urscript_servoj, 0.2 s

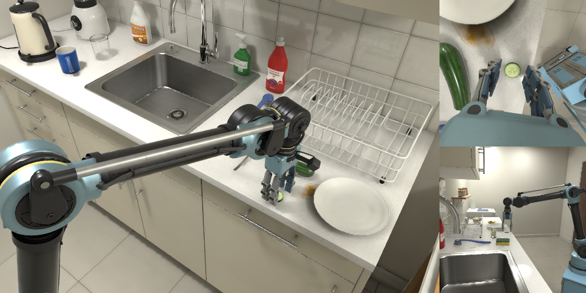R joints -26 17 102 -1 89 80, 869 298 32, 1 0 -100, -80 -60 -1, 56. Camera 607 -348 793, 11 74 -66, 99 -15 0
servoj([-0.4574, 0.2918, 1.7797, -0.0088, 1.5529, 1.3877])
rq_move(136)

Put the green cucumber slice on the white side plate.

servoj([-0.4585, 0.2962, 1.7930, -0.0087, 1.5531, 1.3887])
